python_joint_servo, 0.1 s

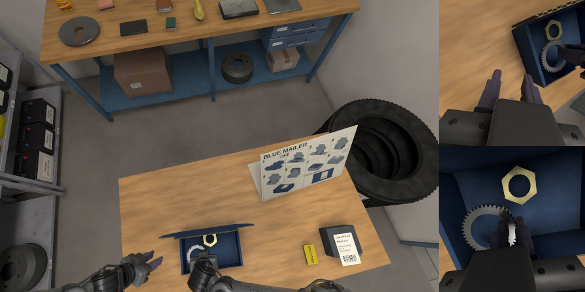R joints 4 13 -97 87 25 -72 59, 96 50 66, 17 3 -98, 24 -97 1, 15. L joints -18 69 -77 118 20 -23 56, 75 232 140, 26 -37 -89, -32 -91 28, 34. Torso joints 750. Base. Camera 215 6 997, 36 4 -93, 11 -99 0
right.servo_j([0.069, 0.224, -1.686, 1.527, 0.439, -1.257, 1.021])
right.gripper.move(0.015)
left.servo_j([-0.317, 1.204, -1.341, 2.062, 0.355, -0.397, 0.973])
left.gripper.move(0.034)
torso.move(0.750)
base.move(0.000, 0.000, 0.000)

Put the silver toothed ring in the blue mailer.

right.servo_j([0.024, 0.194, -1.623, 1.391, 0.383, -1.137, 1.027])
right.gripper.move(0.000)
left.servo_j([-0.317, 1.204, -1.341, 2.062, 0.354, -0.396, 0.974])
